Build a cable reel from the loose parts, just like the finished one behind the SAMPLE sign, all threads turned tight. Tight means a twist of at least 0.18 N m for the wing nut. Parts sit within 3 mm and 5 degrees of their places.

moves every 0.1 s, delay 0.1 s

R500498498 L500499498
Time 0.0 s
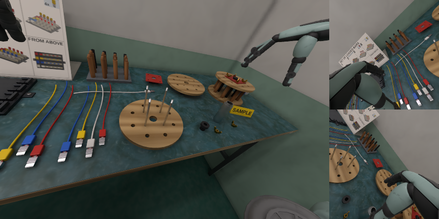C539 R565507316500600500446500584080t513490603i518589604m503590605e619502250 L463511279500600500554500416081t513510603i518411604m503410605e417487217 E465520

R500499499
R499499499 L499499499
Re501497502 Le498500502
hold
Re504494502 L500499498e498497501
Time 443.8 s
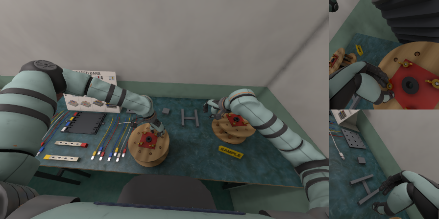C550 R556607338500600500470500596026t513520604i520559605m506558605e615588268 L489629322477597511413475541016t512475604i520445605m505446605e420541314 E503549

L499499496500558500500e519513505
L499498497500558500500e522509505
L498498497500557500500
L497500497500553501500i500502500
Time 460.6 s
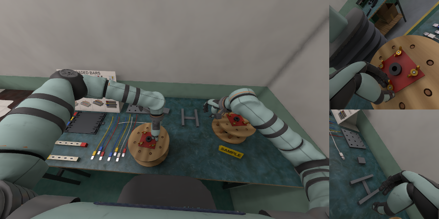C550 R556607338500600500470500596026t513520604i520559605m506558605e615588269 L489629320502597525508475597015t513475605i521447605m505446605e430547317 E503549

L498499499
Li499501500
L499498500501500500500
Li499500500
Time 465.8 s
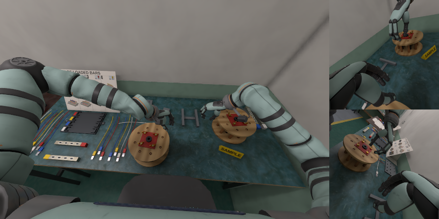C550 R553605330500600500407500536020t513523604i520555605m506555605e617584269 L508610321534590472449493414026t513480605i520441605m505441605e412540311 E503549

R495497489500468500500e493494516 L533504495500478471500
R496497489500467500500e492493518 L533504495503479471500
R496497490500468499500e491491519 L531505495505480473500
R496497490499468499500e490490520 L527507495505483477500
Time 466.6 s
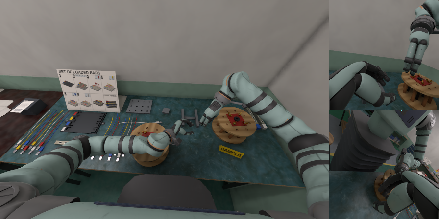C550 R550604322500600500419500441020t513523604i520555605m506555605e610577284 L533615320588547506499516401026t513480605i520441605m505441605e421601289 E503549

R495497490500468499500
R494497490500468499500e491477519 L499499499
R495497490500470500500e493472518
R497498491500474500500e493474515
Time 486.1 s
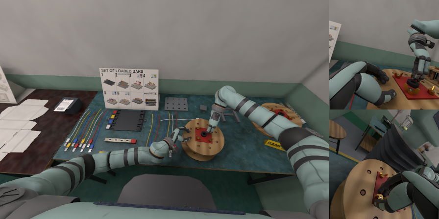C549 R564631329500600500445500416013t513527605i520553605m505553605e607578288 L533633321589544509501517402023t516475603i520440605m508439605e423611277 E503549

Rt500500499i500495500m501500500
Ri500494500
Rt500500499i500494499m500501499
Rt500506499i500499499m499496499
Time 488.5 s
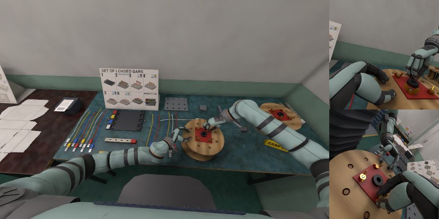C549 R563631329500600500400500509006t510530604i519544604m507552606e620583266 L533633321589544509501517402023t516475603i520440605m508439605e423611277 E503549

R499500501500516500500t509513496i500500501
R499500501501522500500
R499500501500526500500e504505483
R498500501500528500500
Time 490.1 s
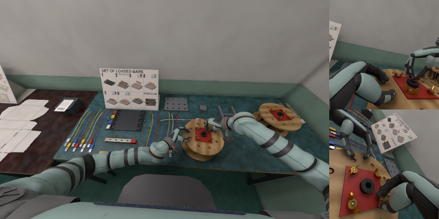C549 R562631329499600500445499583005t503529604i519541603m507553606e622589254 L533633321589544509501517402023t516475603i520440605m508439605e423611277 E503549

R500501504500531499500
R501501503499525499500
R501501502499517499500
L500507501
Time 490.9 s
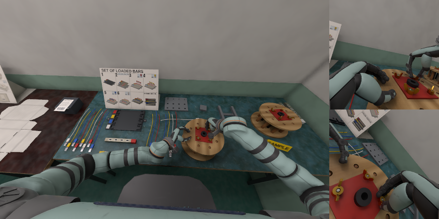C549 R561630329499600501491499600004t500530603i519541603m507553606e615598253 L533633321589544509501518402024t516475603i520440605m508438605e423611277 E503549

R502501502499509499500 L501507501
R502501503499515499500
R502501503499522499500
R503501503499525498500
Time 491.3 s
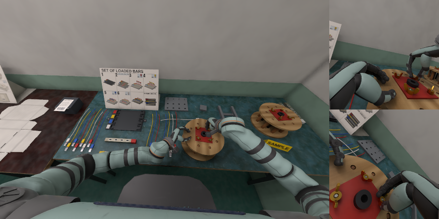C549 R561630330499600501503499600004t499530603i519541603m507553606e612601253 L533633321589544509501518402024t516476603i520440605m508438605e424611277 E503549

R504501503498524498500
R504501503498519499500
R504501502499512499500
R504501502499507498500
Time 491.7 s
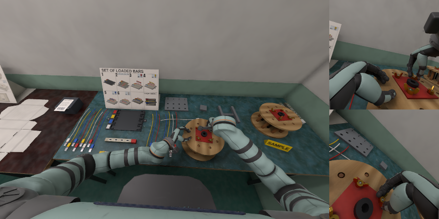C549 R562630330499600500534500594003t497531602i519541603m508552606e603608255 L533633321589544508501518402024t517476603i520440605m508438605e424611277 E503549

hold
hold
R502500501500500500500
hold
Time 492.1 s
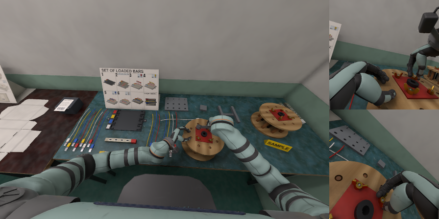C549 R562630330499600500538500592003t496531601i519541603m508552606e601609255 L533633321589544508501518402024t517476603i520440605m508438605e424611277 E503549

hold
hold
R501500501500500500500
hold
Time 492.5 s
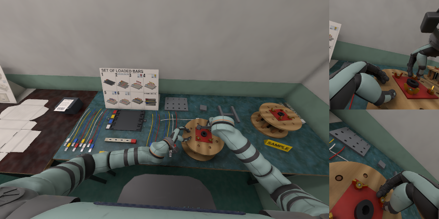C549 R561630330498600501537499593002t496531601i519541603m508552606e601609255 L533633321589544508501517402024t517476603i520440605m508438605e424611277 E503549

hold
hold
R500500501500500500500
hold
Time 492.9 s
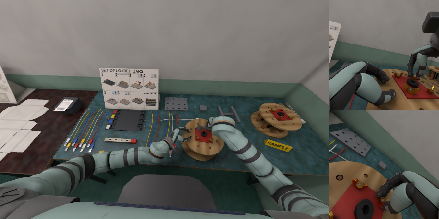C549 R561630330497600502536499593002t496531601i519541603m508552606e602609255 L533633321589544508501517402024t516476603i520440605m508438605e423611277 E503549

hold
hold
hold
R503501502497499497500t514510500i500502501m498493497
R505501502496493496500t514503501i500507502m498497498
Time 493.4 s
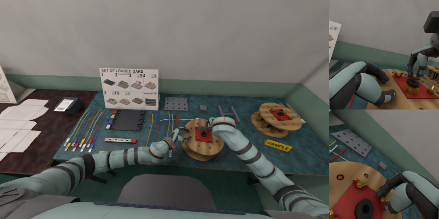C549 R561630330497600502534499594002t496532601i519541603m507552606e602609254 L533633321589544508501518402024t516476603i520440605m508438605e423611277 E503549

R506501501498480497500t513494502i501514502m499503498
R506501500499469499500t510491502i501515502m499505499
R507501500500463500500t512492502m499506500 L501507501
R506500500500461500500t514492501i500505500m498506500
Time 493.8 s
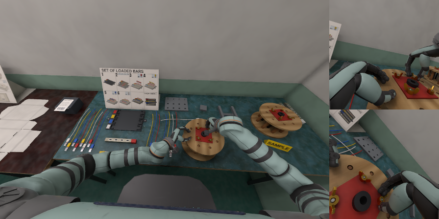C549 R562631330501600499499501600017t504525603i520555605m507555605e611602254 L533633321589544508501518402024t517476603i520440605m508438605e424611277 E503549

R504499499500463500500t509496501
R502498499500468501500t503499501m499500500
R501494500500478501500t499501500
R500490501500488500500
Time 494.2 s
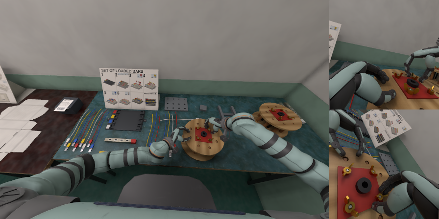C549 R563630329501600500450500587025t514520605i520557605m506559605e622589253 L533633321589544508501517402024t517476603i520440605m508438605e423611277 E503549

R500487501m500499500
R500485501
R500490501
hold
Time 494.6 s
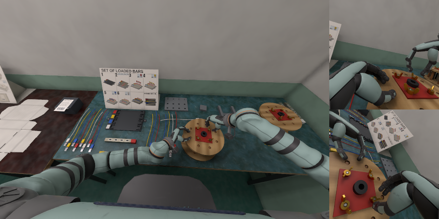C549 R563625329501600501445500583024t513521604i520557605m506558605e624584255 L533633321589544508501517402024t517476603i520440605m508438605e423611277 E503549

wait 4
R501500501
hold
hold
hold
R500499499500492500500t500501500m500499500
R499499497500484501500t500505499i500498500m500497499
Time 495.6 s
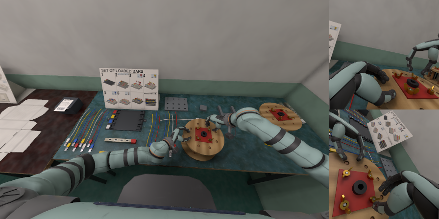C549 R564625329501600500445500583024t513521604i520557605m506558605e625584255 L533633321589544508501517402024t517476603i520440605m508438605e423611277 E503549

R499499494499473501500t500501500i500501500m500499500e504490504
R499498492499462500500t500504499i500498499m500498499e502490509
R499498491500457500500t500499500i500499500m500500501e499493513
R498498490500455500500t500501500m500499500e496496517
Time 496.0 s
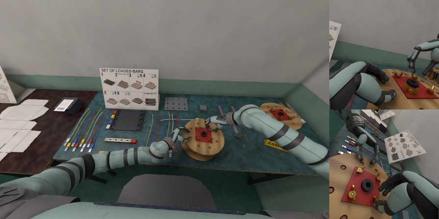C549 R563624327501600500421501562020t513524604i520557605m506556605e626580257 L533633321589544508501518402024t517476603i520440605m508438605e423611277 E503549

R498497490499455500500t500505499i500498500m500497499e493498521
R498497490499455500500t500509498i499496499m500495498
R498497490499455500500t499498501i500500501m500501500
R498498490499454500500
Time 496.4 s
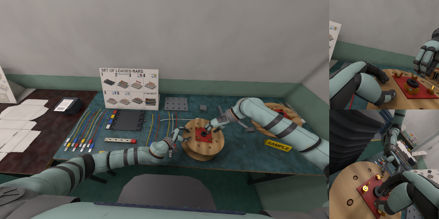C549 R562623322500600501400500491013t513528603i520554605m506553604e623578266 L533633321589544508501518402024t517476603i520440605m508438605e423611277 E503549

R498498490499454500500i501502501
R498498490499455500500i500501500
R499498491499459499500
R499499492500464499500
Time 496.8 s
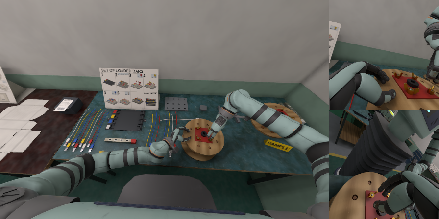C549 R561623317499600500429500430019t512523605i520555606m506556605e618576277 L533633321589544508501517402024t517476603i520440605m508438605e423611277 E503549

R499502494500475499500
R500503497500487499500 L501506500
R500502500
hold
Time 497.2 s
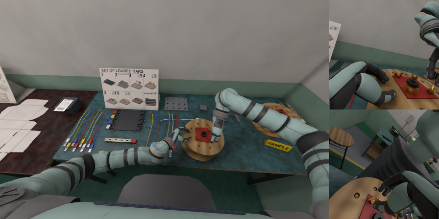C549 R561623314500600501461501408020t512523605i520556606m506556605e614574283 L533633321589544508501517402024t517476603i520440605m508438605e423611277 E503549

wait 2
R501499500
hold
R501499499
hold
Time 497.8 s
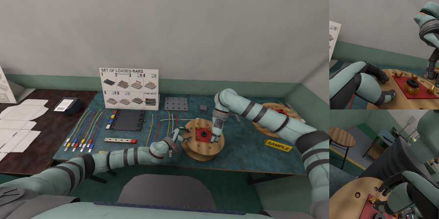C549 R561624314500600501461501408020t512523605i520556606m506556605e614574283 L533633321589544508501517402024t517476603i520440605m508439605e423611277 E503549

hold
hold
R501501500499497500500
R501502501499493500500
R500503501500490500500
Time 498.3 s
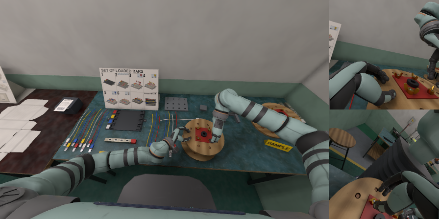C549 R561624314500600500463500407020t512523605i520556606m506556605e614574283 L533633321589544508501517402024t517476603i520440605m508439605e423611277 E503549

R501505501500489500500
R501507501500492500500
R500508501500495500500
R501509500
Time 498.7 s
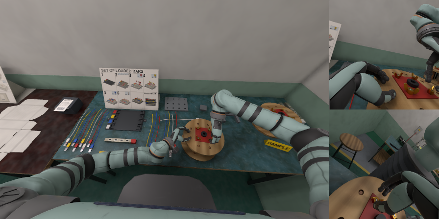C549 R562627314500600500476500403020t512523605i520556606m506556605e612575285 L533633321589544508501517402024t517476603i520440605m508439605e423611277 E503549

R501508500
R500505500
hold
hold
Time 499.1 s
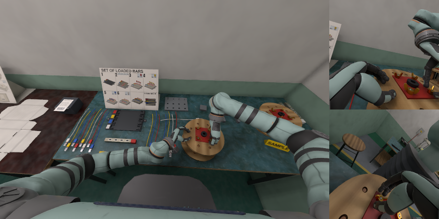C549 R562630314500600500479500402020t512523605i520556606m506556605e610577285 L533633321589544508501517402024t517476603i520440605m508439605e423611277 E503549

hold
Rt501506500i500494500m500496500
hold
Ri500494500m500496500
Rt500505500i500494500m500495501
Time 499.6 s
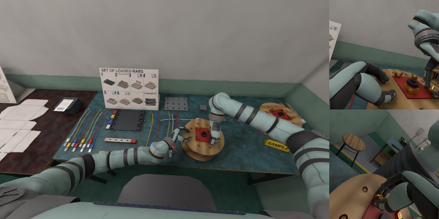C549 R562630314500600500478500402012t513527605i520551606m506553605e610577285 L533633321589544508501517402024t517476603i520440605m508439605e423611277 E503549

Ri500494500m500495500
Rt500500499i500493500m499500500
Rt500503499i500498499m500498499
Rt500508497i499498498m500496498
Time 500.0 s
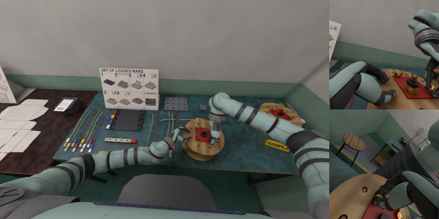C549 R562630314500600500478500402008t513528605i520546606m505551606e610577285 L533633321589544508501517402024t517476603i520440605m508439605e423611277 E503549

Rt501510497i499497498m500494498
hold
R500499500500502500500
R500499500500506500500t500508498
